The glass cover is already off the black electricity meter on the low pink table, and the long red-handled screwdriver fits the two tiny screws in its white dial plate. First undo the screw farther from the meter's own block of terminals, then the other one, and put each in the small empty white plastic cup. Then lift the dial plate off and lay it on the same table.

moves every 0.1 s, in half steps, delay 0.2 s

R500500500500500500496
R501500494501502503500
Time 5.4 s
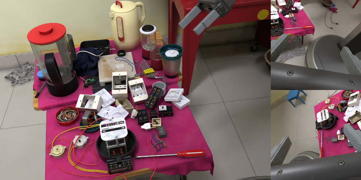C541 R526612440425554462479535591110e564519489 L495618317539549578590495458110e503544223

R505498484503504507486
R513498466507506516500
R518496446511512525485
R524494428514516532500e588596455
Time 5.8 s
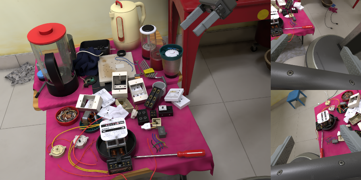C541 R527612438422552464479532592096e565521488 L495618317539549578590495458110e503544223

R529492417515518537483e621602430
R531492409516520543500e642604403
R533494406518520544483e646598377
R534510413518520541500e633588356
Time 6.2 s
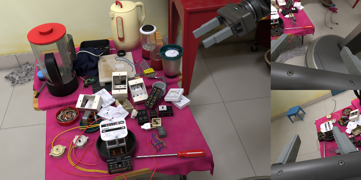C541 R532610421408533478484518597065e583540479 L495618317539549578590495458110e503544223

R531534416516520540500e617582332
R524564433512514531500e587572328
R516592454508508519500e553560338
R509606477502504508500e514556359
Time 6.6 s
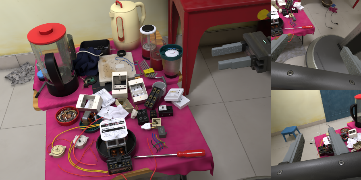C541 R539615403400505495495502600050e612560448 L495618317539549578590495458110e503544223

R503614495e479560376
R500608500
R498590499 L500500500
R498568499
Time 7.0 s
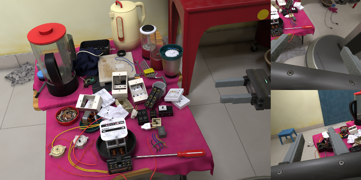C541 R541638399400499498498500600050e617573416 L495618316539549578590495458110e503544223

R499546502
R502526501
R502510501
hold
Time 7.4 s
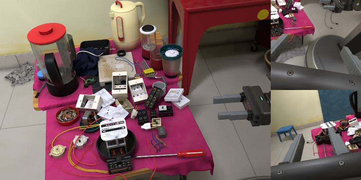C541 R541650399400499498498500600050e606582398 L495618316539549578590495458110e503544223

hold
hold
R500504500 L500504500
R500512500e501512503 L500512500e500512500
R500524500e504524505 L500524500e501526498
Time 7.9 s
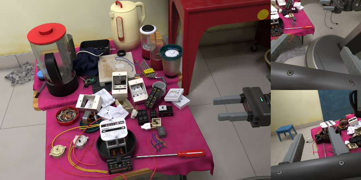C541 R541651399400500498498500600050e605583397 L495618316539549578590495458110e503544223

R499536502e504536505 L500536500e501536498
R500546500e496544495 L500544500e499542502
R500554500e485550486 L500554500e500548504
R500550500e489546491 L500550500e501546503
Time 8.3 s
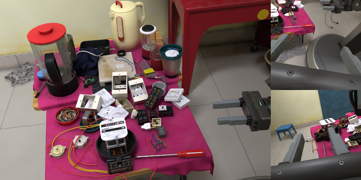C541 R541656399400500498498500600050e605587397 L495623316539549578590495458110e503549223

R500542500e498542499 L500542500e500542500
R500540500e502540501 L500538500e500542500
R500542500e500540500 L500540500e500542500
R500538500e502540501 L500538500e500538500
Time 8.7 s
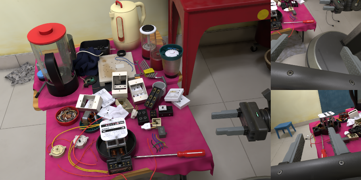C541 R541667399400500498498500600050e603598395 L495634316539549578590495458110e503559224

R500538500e502540501 L502540501e500540500
R502540501e502540501 L500540500e500540500
R500542500e502540501 L500540500e500540500
R500538500e502540501 L500538500e500538500
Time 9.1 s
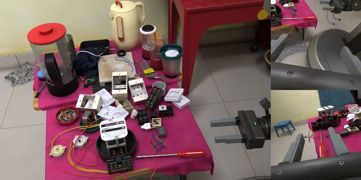C541 R541675399400500498498500600050e603606395 L495643316539549578590495458110e503568224

R500540500e500540500 L500540500e500540500
R500540500e502540501 L500540500e500540500
R500538500e502540501 L500538500e500540500
R500538500e503540502 L500538500e501540498
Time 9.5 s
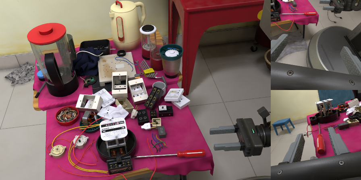C541 R541684399400500498498500600050e603615395 L495651316539549578590495458110e503577224

R500532500e513536510 L500532500e500538496
R500520500e515524514 L500520500e499526495
R502508501e508510507
Re500502500
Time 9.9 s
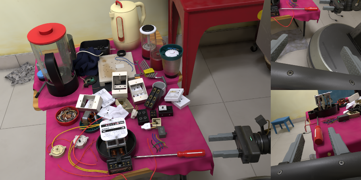C541 R541692399400500498498500600050e604624396 L495659316539549578590495458110e503585223

hold
hold
hold
R493504500
R484510500500500500496
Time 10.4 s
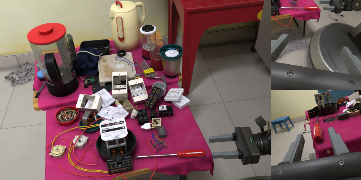C541 R541693399400500498498500600050e606625397 L495660316539549578590495458110e503586223

R471518499
R461522500
R456518499
R461510500501502498500
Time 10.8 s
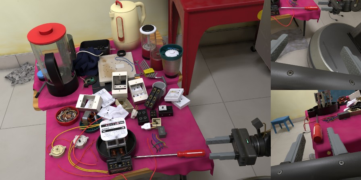C541 R538695399400500498498500600046e602626396 L495660316539549578590495458110e503586223

R463506499
R465504500500500500500
R469502500
R478502501
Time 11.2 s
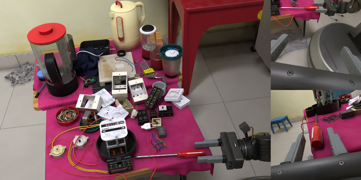C541 R529698399400500499499500600046e596629396 L495660316539549578590495458110e503586223

R488500500
hold
hold
R500500500500500500460
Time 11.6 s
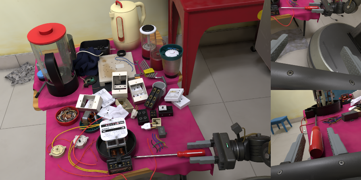C541 R524698399400500499499500600046e593630397 L495660316539549578590495458110e503586223

R500500500500500500460
R500500500500500500460
R500500500500500500466
hold
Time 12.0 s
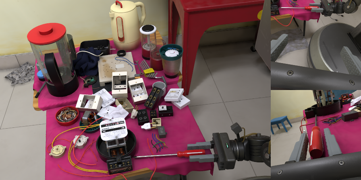C541 R524698399400500499499500600027e593630397 L495660316539549578590495458110e503586223

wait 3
R500498500 L500498500
R500492500e500492500 L500490500e500492500
R500482500e498482499 L500482500e500482500
R500472500e497472498 L500474500e500472500
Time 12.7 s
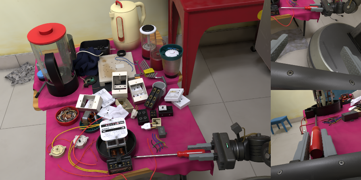C541 R524698399400500499499500600023e594630397 L495660316539549578590495458110e503586223

R500464500e500464500 L500466500e500464500
R500456500e504458505 L500456500e501458498
R500448500e511454513 L500448500e500454496
R500450500e510456511 L502450501e499456497
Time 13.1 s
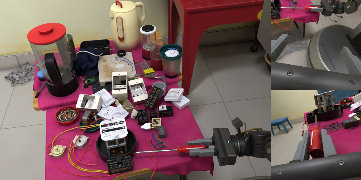C541 R524691399400500499499500600023e594624397 L495653316539549578590495458110e503581223

R500456500e503458502 L502458501e500458500
R500456500e500458500 L500460500e500460500
R500456500e500458500 L500458500e500458500
R500460500e498458496 L500458500e500458500
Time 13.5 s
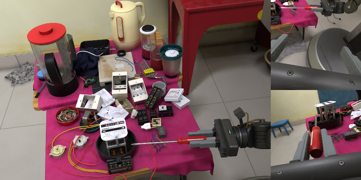C541 R524681399400500499499500600023e595615399 L496643316539549578590495458110e503571222

R501460498e498458496 L500458500e500458500
R500456500e502458501 L500458500e500458500
R500458500e500458500 L500460500e500458500
R500462500e498460496 L500462500e499460502
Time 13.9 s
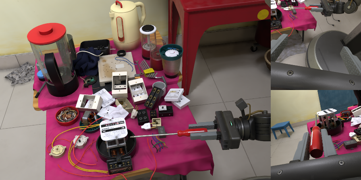C541 R524672398400500499499500600023e595606399 L496634316539549578590495458110e503562222

R500458500e498460499 L500460500e500460500
R500458500e498460499 L500458500e500460500
R500458500e502460501 L500458500e500460500
R500458500e500460500 L500460500e500460500
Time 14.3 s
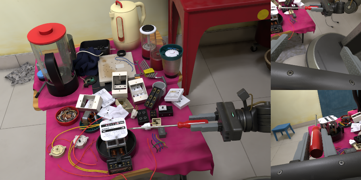C541 R524663399400500499499500600023e595597399 L495625316539549578590495458110e503553222

R500460500e500460500 L500460500e500460500
R500462500e498460496 L500462500e500462500
R500458500e500458500 L500458500e500458500
R500458500e500458500 L500458500e500458500
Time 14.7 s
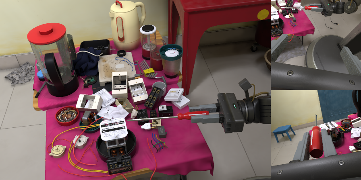C541 R524654399400500499499500600023e595588399 L495616316539549578590495458110e503544222

R500458500e500458500 L500458500e500458500
R500460500e498460499 L502460501e500460500
R500458500e500460500 L500460500e500460500
R500458500e500460500 L500460500e500460500
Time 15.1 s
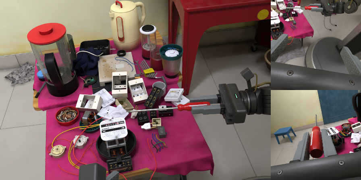C541 R524645399400500499499500600023e595579399 L495607316539549578590495458110e503535222

R500460500e498460496 L500462500e500460500
R500466500e491462488 L500466500e500462504
R500476500e485468482 L500476500e501468505
R500486500e490482489 L500486500e501482503
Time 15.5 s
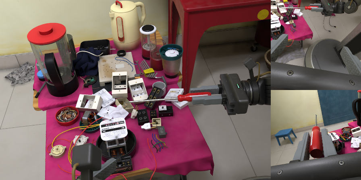C541 R524637399400500499499500600023e595570399 L495599316539549578590495458110e503527222

Re498494499
R500498500 L500498500
hold
hold
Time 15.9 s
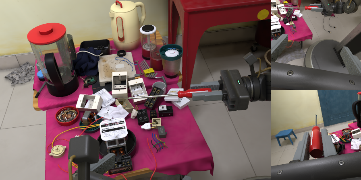C541 R524634399400500499499500600023e593566397 L495596316539549578590495458110e503522223

R500498500494500499500
R500496500485500498500
R502492501472500497500
R499488502456500495500
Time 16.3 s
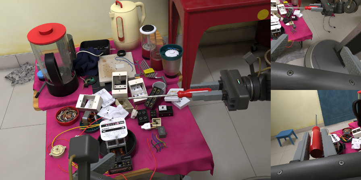C541 R524634399400501499499503600023e594566398 L495596316539549578590495458110e503522223

R498484503441502490500
R497480505425504485500
R494476506414508481500
R489470507404512477500
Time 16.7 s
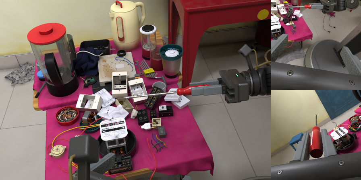C541 R523631399400506499502539592023e601562406 L495596316539549578590495458110e503522223

R479466508402518474500
R467464513401522471500
R450464517402528469500
R434470521406534470500
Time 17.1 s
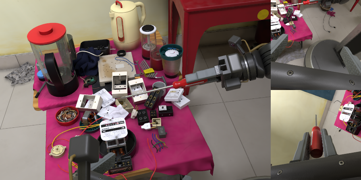C541 R520625401403525500522588543023e611554421 L495596316539549578590495458110e503522223

R423474524409540469500
R416478527409544469500
R419482526412550468500
R426486526416556469500
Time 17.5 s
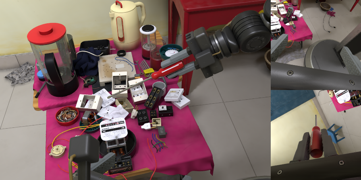C541 R505619406412547499545584469023e612550431 L495596316539549578590495458110e503522223

R429490525419562468500
R430494523423566468500
R431496522428570468500e426532500
R434498521432572469500e418532493
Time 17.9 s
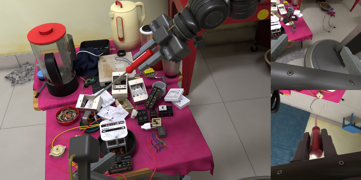C541 R489617411425566499532536412023e601554435 L495596316539549578590495458110e503522223

R437502520437576469500e410536479
R439504520440582468500
R446506517445586467500
R451508515453586465500
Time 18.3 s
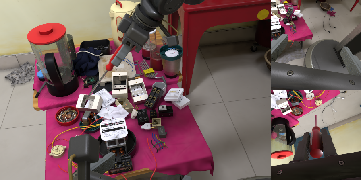C541 R474617415442582500481487403023e584561432 L495596317539549578590495458110e503522223

R461518511470566452500
R469526505485540440500
R487532495496518441500
R504536489499506451500
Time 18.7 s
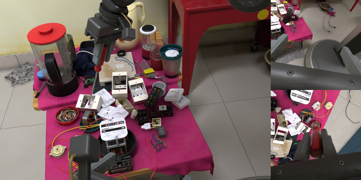C541 R465619419470595500428477434023e556569412 L496596316539549578590495458110e503522223

R511532493500500469500
R508522498500498488500
R504512500
hold
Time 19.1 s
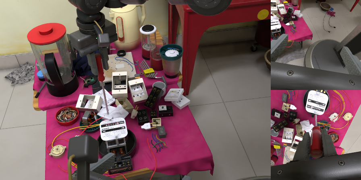C541 R465627418500600500422500438023e534566405 L495596316539549578590495458110e503522223

hold
hold
R499510497500502500500
R499520497500506500500
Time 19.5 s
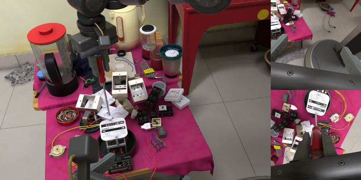C541 R465628418500600500422500438023e534566407 L495596316539549578590495458110e503522223

R500518500
R500510500
R500508500
R500508500
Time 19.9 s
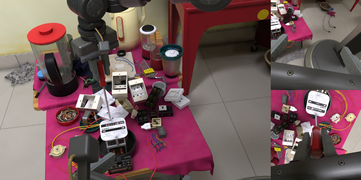C541 R465631417500600500420500440023e535566409 L495596317539549578590495458110e503522223

hold
hold
hold
R500500500500452500500
R501500503500406500500
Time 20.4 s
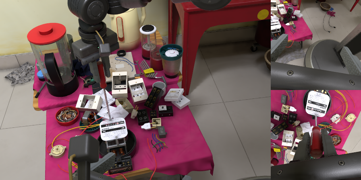C541 R465632417500600500420500440023e535566411 L495596317539549578590495458110e503522223

R501500503500388500500
R501500503500386500500
R500500504500384500500
R500500504500386500500
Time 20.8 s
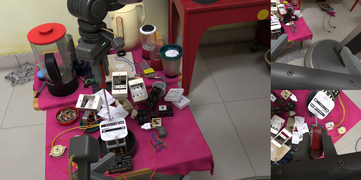C541 R465632418500600500463500407023e532563417 L495596316539549578590495458110e503522223

R500500504500388500500
R500500504500386500500
R498500503500386500500
R496500502500386500500
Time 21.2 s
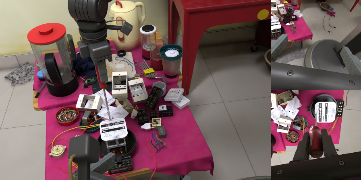C541 R465632418500600500547500412023e527558428 L495596316539549578590495458110e503522223

R497500501499388497500
R497500501501388498500
R497498501500384500500
R497498498500386500500
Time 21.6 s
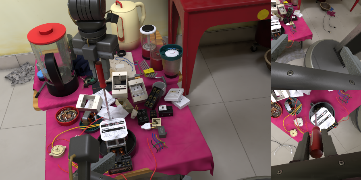C541 R464632419500600500597500477023e523552437 L495596316539549578590495458110e503522223

R497498498500388500500e482480515
R497498498500386500500
R497498498500388500500
R498498496500390500500
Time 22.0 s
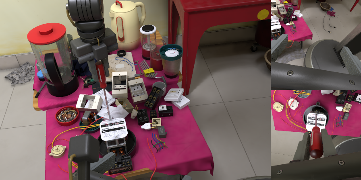C541 R464632419500600500581500559023e518547442 L495596317539549578590495458110e503522223

R499498497500416500500
R499500497500446500500
R501498498500474500500
R500496500
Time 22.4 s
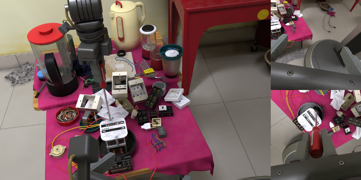C541 R463632418500600500518500598023e515542445 L495596316539549578590495458110e503522223

R500492500
R500486500498508499500
R501486503500546500500
R501490503500590500500
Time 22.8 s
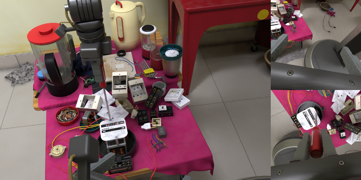C541 R463632418500600500506500600023e514541445 L495596316539549578590495458110e503522223

R501492503500610500500e520524486
R502492504500614500500
R503494502500614500500
R502496501500614500500
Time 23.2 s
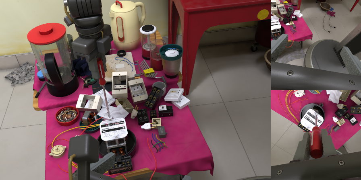C541 R463629419500600500558500581023e517544444 L495596316539549578590495458110e503522223

R504500500501612498500
R504500500501614498500
R504500498500614500500e519526472
R503498499502614501500
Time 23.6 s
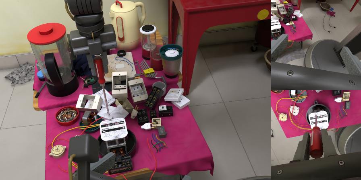C541 R464628419500600500599500511023e520548441 L495596316539549578590495458110e503522223

R505500499500612500500
R502500497500612500500
R502500497500614500500
R502498497500614500500e507514476
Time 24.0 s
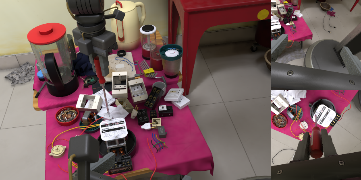C541 R465628419500600500573500432023e524553435 L495596316539549578590495458110e503522223

R502500497500614500500e502506489
R499500497500614500500e497500498
R499500497500614500500e497500498
R498498496500614500500e499500495
